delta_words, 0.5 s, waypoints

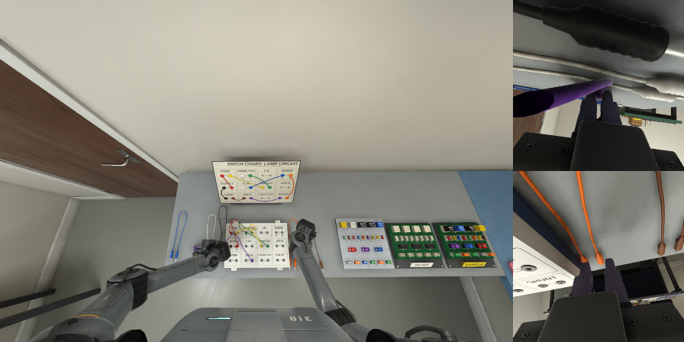R 206 966 -83, -5 82 -57, 100 0 -9, 20. L -314 997 -55, -76 65 2, -3 0 -100, 10. Base. Head 0 69. Camera 1016, 0 93 36, 100 0 0

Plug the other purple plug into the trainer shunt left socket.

L right 53 up 117 near 11 tipaway 4 ccw 17 tipright 28 close 10 B500500500
